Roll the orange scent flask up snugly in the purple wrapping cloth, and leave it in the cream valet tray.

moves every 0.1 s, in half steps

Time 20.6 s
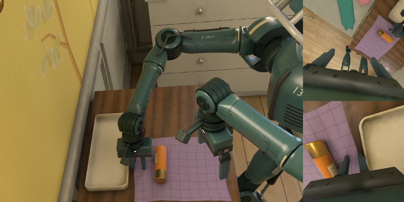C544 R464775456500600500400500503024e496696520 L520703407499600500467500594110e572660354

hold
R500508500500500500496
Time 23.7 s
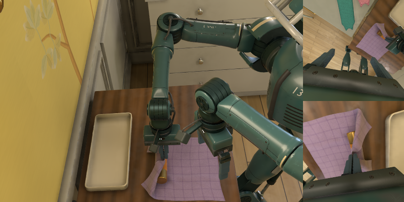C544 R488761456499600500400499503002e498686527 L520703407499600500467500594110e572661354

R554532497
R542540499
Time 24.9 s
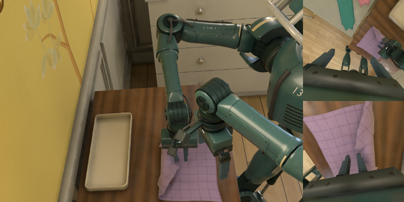C544 R500764455500600500400500503020e498686527 L520703407499600500467500594110e572661354

R444478503
R416496503500500500496
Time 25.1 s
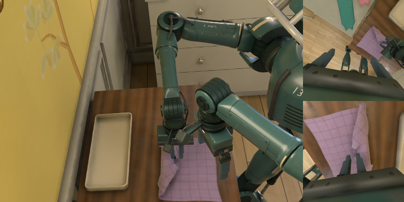C544 R495761456500600500400500503016e498685528 L520703407499600500467500594110e572661354

R430514502
R460524502
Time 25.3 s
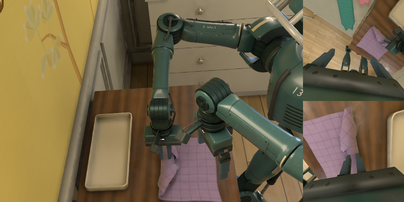C544 R486762456501600500400501503016e497687527 L520703407499600500467500594110e572661354

R490524501
R506518500
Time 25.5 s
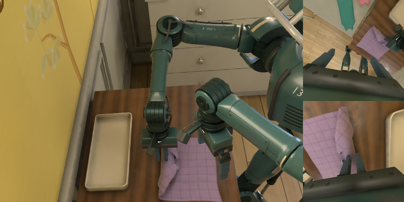C544 R485765456501600500400501503016e497689527 L520703407499600500467500594110e572661354

R522508499e500494496
R534506500
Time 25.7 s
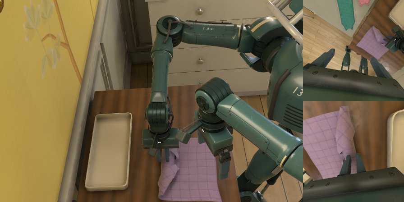C544 R486765456500600500400500503015e497688527 L520703407499600500467500594110e572660354

R544506499
R546508499
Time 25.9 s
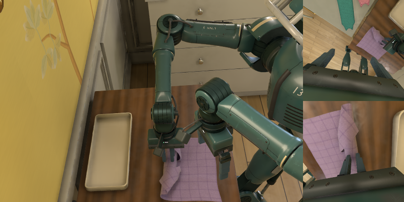C544 R491765456500600500400500503016e497687527 L520703407499600500467500594110e572660354

R544506499
R546504501500500500497
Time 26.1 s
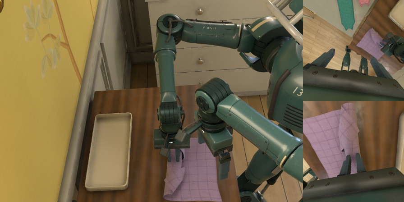C544 R495765455500600500400500503016e497687527 L520703407499600500467500594110e572661354

R548504501
R546502499500500498500
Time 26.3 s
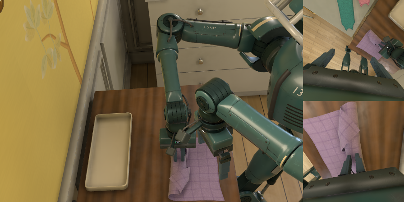C544 R500765455499600500400499503013e498686527 L520703407499600500467500594110e572660354

R528488500
R504472500
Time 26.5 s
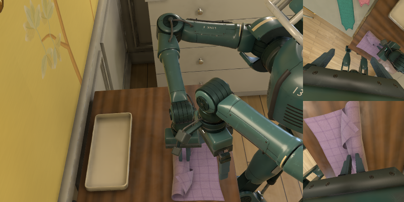C544 R503764455500600500400500503013e498686526 L520704407499600500467500594110e572661354

R464472502
R428484502
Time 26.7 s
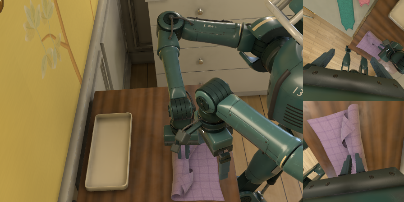C544 R500761455500600500400500503013e498685527 L520703407499600500467500594110e572661354

R412496503
R418502503e498506494
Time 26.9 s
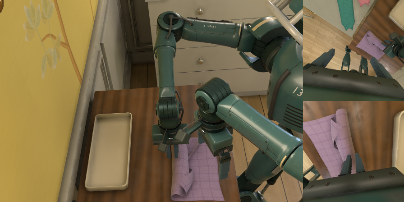C544 R491760456500600500400500503013e498686528 L520703407499600500467500594110e572660354

R446510503
R474514500
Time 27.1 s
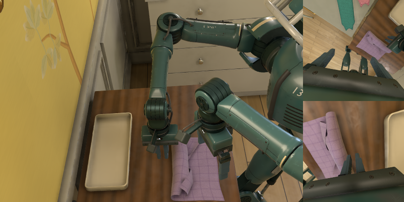C544 R485761456501600500400501503013e498686527 L520703407499600500467500594110e572661354

R492512501
hold
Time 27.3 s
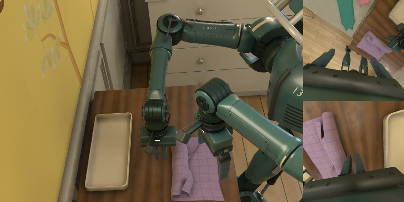C544 R484763456501600500400501503013e497687527 L520703407499600500467500594110e572661354

hold
hold
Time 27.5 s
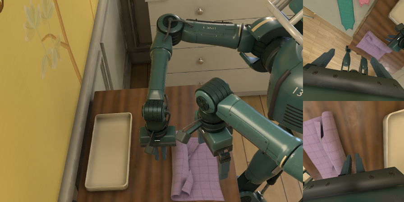C544 R484763456500600500400500503013e497687527 L520703407499600500467500594110e572661354

hold
R508518499
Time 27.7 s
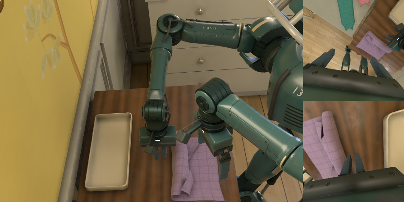C544 R484763456500600500400500503013e497687527 L520703407499600500467500594110e572661354

R516538499
R518556499
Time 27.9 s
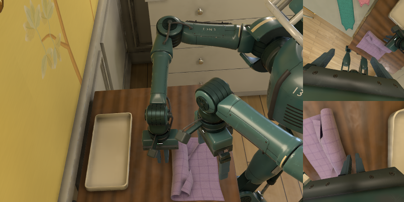C544 R486768456500600500400500503013e497689526 L520703407499600500467500594110e572661354

R516554499
R522526499
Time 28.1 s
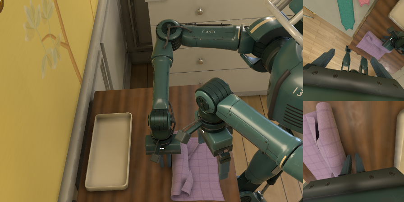C544 R487773456500600500400500503013e497692526 L520703407499600500467500594110e572661354

R528492500
R528474498
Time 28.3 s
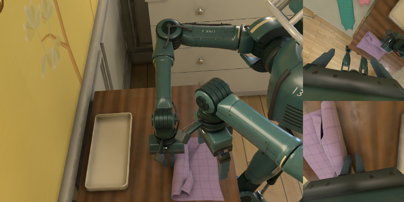C544 R490771456500600500400500503013e497691526 L520703407499600500467500594110e572661354

R528474498
R528476500
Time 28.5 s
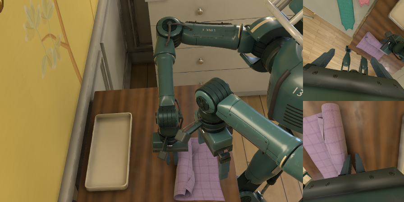C544 R493769455500600500400500503013e497690526 L520703407499600500467500594110e572661354

R530478500
R536482498
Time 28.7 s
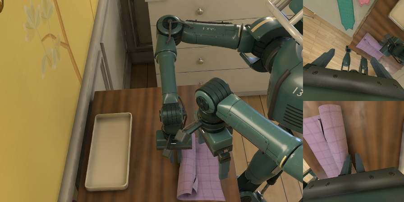C544 R497766456500600500400500503013e497688527 L520703407499600500467500594110e572661354

R538484498
R542488499e502482494
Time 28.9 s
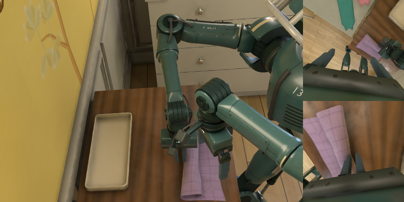C544 R501765455500600500400500503013e497687527 L520703407499600500467500594110e572661354

R544494499
R546500499
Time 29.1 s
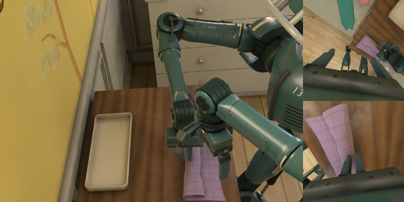C544 R505765455500600500400500503013e498685526 L520703407499600500467500594110e572661354

R546506499
R546506499
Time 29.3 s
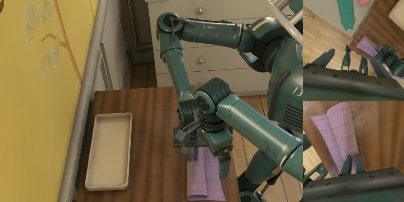C544 R510765455500600500400500503013e498685525 L520703407499600500467500594110e572661354

R546508499
R546506499
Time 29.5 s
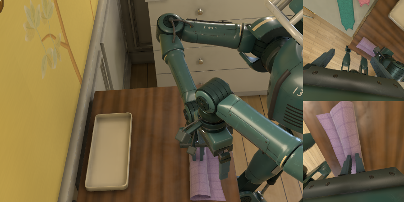C544 R515765455500600500400500503013e498685524 L520703407499600500467500594110e572661354

R546506499
R546506499
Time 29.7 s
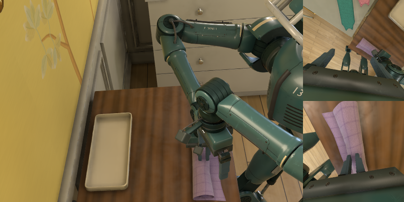C544 R519765455499600500400499503013e497685522 L520703407499600500467500594110e572661354

R538502498
R498484500
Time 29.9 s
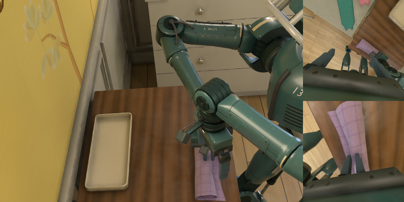C544 R523765455500600500400500503013e497685521 L520703407499600500467500594110e572661354

R452466501
R420470503
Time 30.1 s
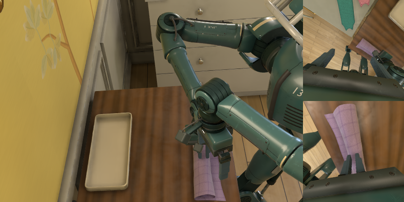C544 R516761455500600500400500503013e498683523 L520703407499600500467500594110e572661354

R416490503
R440510502
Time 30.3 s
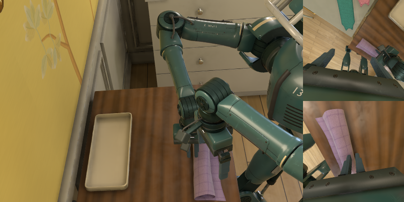C544 R508760455500600500400500503013e498684526 L520703407499600500467500594110e572661354

R466516502
R488512501e500500498
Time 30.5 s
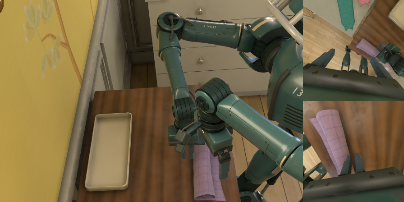C544 R505762455500600500400500503013e498685527 L520703407499600500467500594110e572661354

hold
R500500500
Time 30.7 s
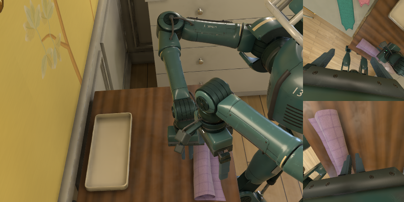C544 R505762455500600500400500503013e498684526 L520703407499600500467500594110e572661354

hold
R498504500
R494520500
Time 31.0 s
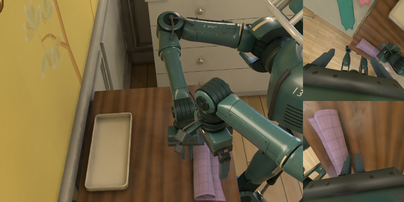C544 R505763455500600500400500503013e498685526 L520703407499600500467500594110e572661354

R490536499
R500538500
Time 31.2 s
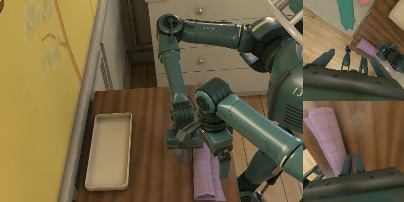C544 R504767455500600500400500503013e497687526 L520703407499600500467500594110e572661354

R516528499
R532504500
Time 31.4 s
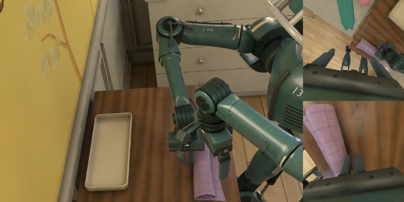C544 R506770455500600500400500503013e497688525 L520703407499600500467500594110e572661354

R540484498
R540476498
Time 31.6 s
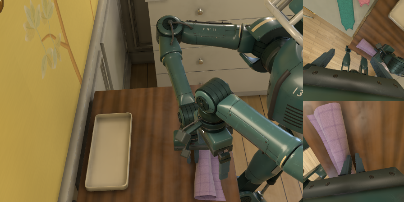C544 R510767455500600500400500503013e497687525 L520703407499600500467500594110e572661354

R540482498
R540486498
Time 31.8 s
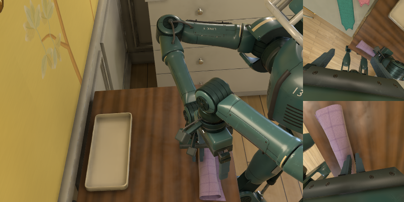C544 R514766455500600500400500503013e497686524 L520703407499600500467500594110e572661354

R542488499
R544494499
